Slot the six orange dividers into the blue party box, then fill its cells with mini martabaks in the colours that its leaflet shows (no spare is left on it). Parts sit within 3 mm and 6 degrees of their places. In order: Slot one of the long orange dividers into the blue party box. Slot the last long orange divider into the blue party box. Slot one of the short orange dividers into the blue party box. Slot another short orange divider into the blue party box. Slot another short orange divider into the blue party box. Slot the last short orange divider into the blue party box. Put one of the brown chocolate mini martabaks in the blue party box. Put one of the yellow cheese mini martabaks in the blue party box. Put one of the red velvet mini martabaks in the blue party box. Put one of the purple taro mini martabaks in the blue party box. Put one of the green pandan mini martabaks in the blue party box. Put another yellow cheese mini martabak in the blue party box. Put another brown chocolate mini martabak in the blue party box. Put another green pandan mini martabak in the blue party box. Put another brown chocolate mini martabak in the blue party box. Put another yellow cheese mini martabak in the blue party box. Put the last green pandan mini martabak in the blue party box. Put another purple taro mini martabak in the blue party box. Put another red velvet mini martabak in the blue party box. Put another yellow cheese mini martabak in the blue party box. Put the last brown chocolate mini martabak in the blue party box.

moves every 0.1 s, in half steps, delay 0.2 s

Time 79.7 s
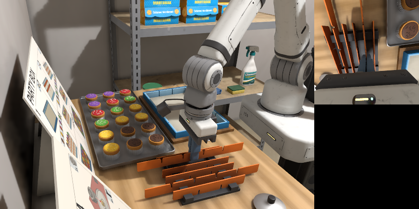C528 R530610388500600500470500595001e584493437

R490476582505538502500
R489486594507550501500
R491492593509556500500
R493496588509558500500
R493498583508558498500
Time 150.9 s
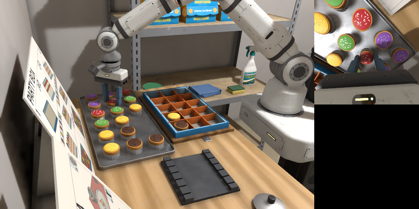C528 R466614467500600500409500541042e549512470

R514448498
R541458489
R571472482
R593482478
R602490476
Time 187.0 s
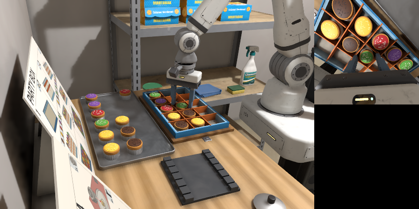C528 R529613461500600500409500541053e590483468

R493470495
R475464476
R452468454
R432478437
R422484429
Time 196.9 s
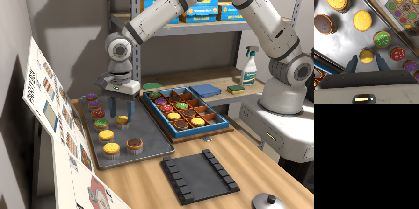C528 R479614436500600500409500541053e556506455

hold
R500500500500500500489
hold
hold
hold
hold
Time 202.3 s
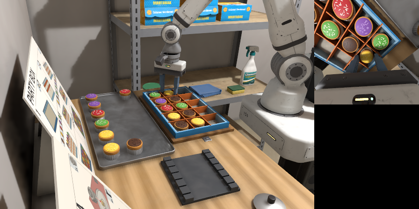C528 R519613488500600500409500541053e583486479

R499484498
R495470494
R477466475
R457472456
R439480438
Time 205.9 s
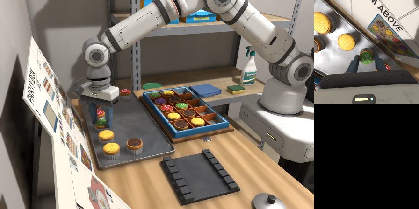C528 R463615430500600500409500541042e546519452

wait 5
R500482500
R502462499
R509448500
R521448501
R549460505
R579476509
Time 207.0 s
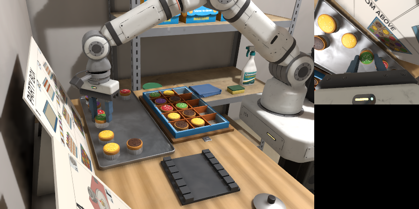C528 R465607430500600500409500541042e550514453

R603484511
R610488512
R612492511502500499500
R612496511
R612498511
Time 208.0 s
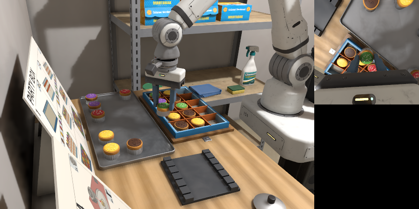C528 R518601436499600500409499541042e590484460

R610508512
R605510512
R590516508
R568524508
R537532504
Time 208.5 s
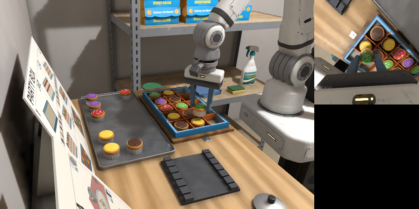C528 R546603439499600500409499541042e608479465

R512536501
R500524500
R500510500
hold
hold
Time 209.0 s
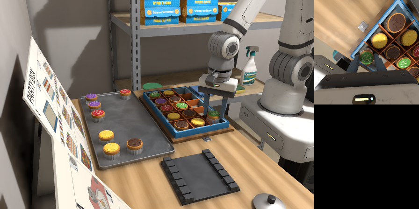C528 R553610439500600501409500541042e606479464

R499506498
R499512498
R499512498
R500506500498500501511
hold
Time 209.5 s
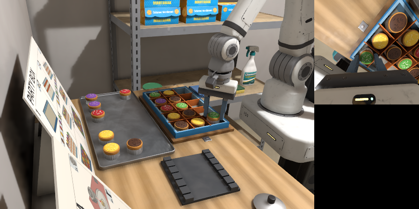C528 R553612439500600501409500541042e604480463

hold
hold
R500496500
R498484501
R490470503
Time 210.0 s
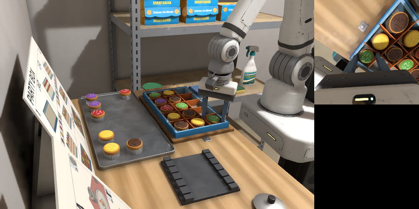C528 R553613439500600500409500541053e605479463

R466468507
R438474514
R411482518
R399486521
R396490523
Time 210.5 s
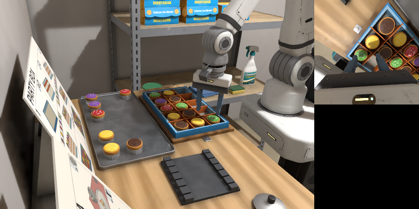C528 R544606441500600500409500541053e602480464

R396492523
R394494524
R394496524
R394498524
R396498523
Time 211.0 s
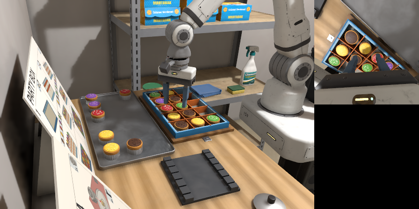C528 R516604447500600499409500541053e584486464

R394498524
R394500524
R394502524
R396502523
R396504523
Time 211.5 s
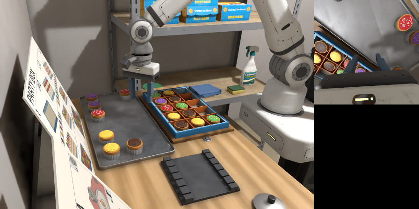C528 R488603453500600500409500541053e564498465

R396506523
R398510524
R408510522
R430510516
R452510510
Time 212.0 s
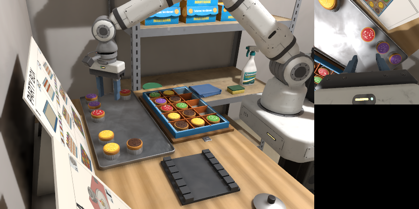C528 R460605460500600500409501541053e546516467

R476506505
hold
hold
hold
R498516501502500499500
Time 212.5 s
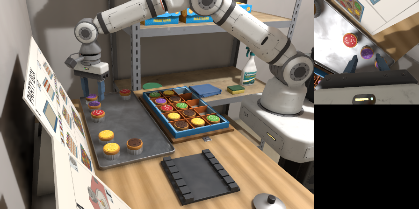C528 R451607461500600500409500541053e541522468

R497532499
R497538499
R500530500
R501518502
hold
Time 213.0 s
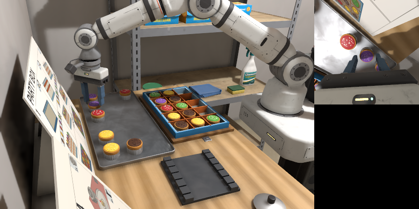C528 R451613461500600500409500541053e539525467

R500500500
R502498499500500500489
hold
R500500500
hold
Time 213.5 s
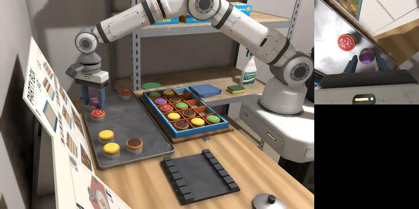C528 R451615461500600500409500541050e539525467

R500500500500500500497
hold
hold
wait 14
R500480500
R502458499
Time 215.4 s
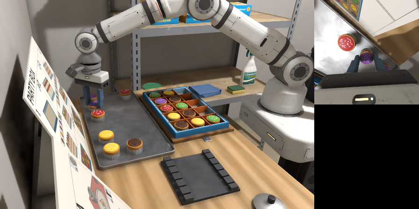C528 R451614461500600500409500541041e539526467

R513446498
R528450498
R560462496
R590476493
R610484490
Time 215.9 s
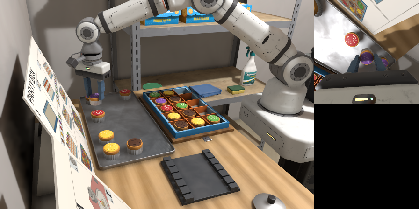C528 R457604461500600500409500541041e546516467

R617490489
R618494488
R617496491
R617496491
R618498488
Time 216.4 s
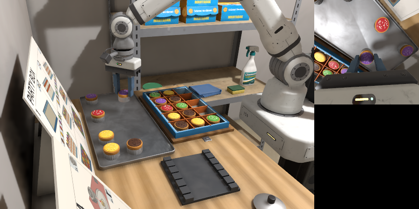C528 R484601458500600500409499541041e568495467

R618500488
R617502489
R617502489
R617504491
R617506491
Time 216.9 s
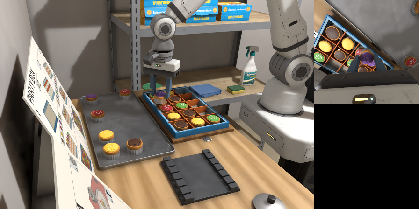C528 R516601456500600501409499541041e590483467

R613510490
R599516490
R578522492
R542532495497498499500
R514538498
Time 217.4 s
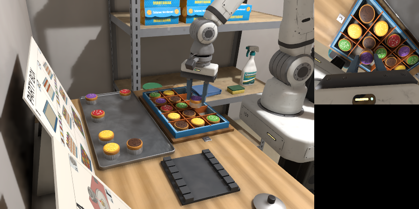C528 R545604453500600501409499541041e608478468

R500528500
hold
hold
hold
hold
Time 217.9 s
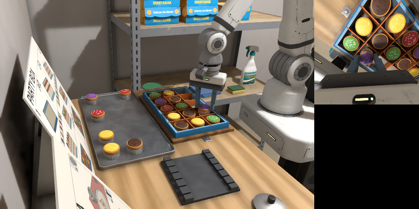C528 R548611453500600500409500540041e605479467

hold
R500506500
R499512498
R499512498
R500506500503500501512
hold
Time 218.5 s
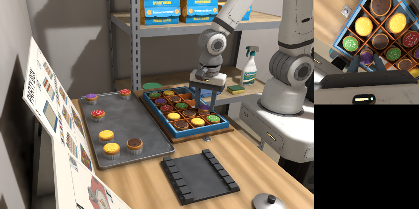C528 R548612452500600500409500540041e603480467

R500500500500500500500
hold
R500496500
R498484501
R493470503
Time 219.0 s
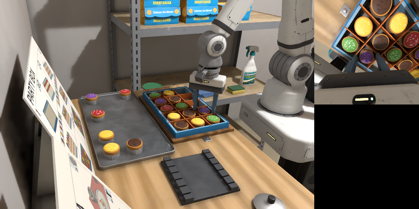C528 R548613453500600500409500540053e603480467

R472466516
R445472529
R421480540
R409484546
R404488550
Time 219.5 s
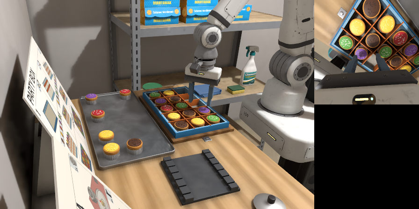C528 R540606457500600500409500540053e601480469

R404492550
R404496550
R404498550
R402500551
R404500550
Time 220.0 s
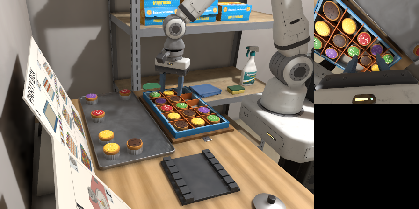C528 R512603471500600500408500540053e584486472

R403502548
R403504548
R408508548501502502500
R417512544
R436512533
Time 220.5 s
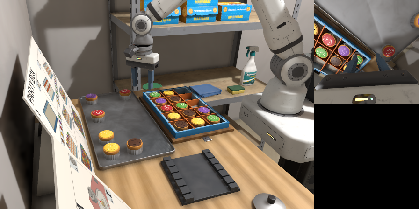C528 R488604483500600500409500540053e565497478

R455512522
R479506512
R494502505
hold
hold
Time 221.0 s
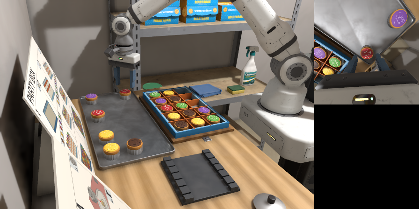C528 R476607490500600500409500541053e557503480

R502516499
R502532499
R500538500
R500530500
R502518499
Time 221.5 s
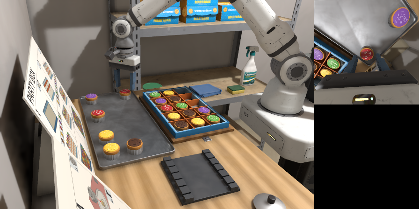C528 R476611489500600500409500541053e556505481

hold
R500500500
R500498500500500500489
hold
R500500500
hold
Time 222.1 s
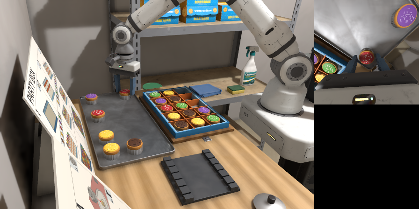C528 R476614489500600500409500541053e555506481

hold
R500500500500500500497
hold
hold
hold
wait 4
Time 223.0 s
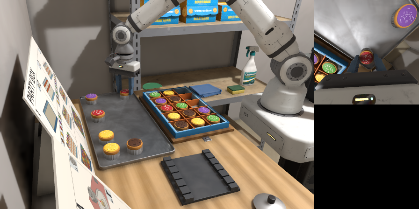C528 R476614489500600500409500541041e555506481

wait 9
R500480500
R502460499
R510446497
R523450493
R553462481
R583474469
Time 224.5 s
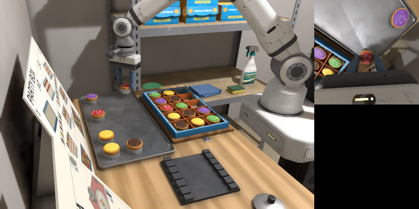C528 R478605489499600500409499541041e560501480

R603484464
R608490462
R610496461
R613498462
R613500462
